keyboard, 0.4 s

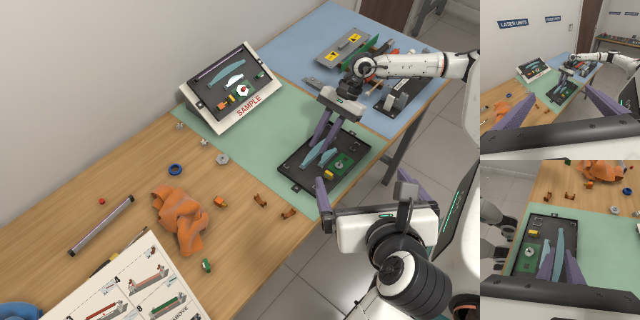R 215 922 737, -39 83 -41, -72 -1 69, 25. L 197 573 378, 4 50 87, 99 -13 3, 128. Base. Camera 963, -1 80 60, 100 2 0

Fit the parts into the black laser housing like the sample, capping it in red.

R> a59 r30 s4 i1 e8 l1 z37
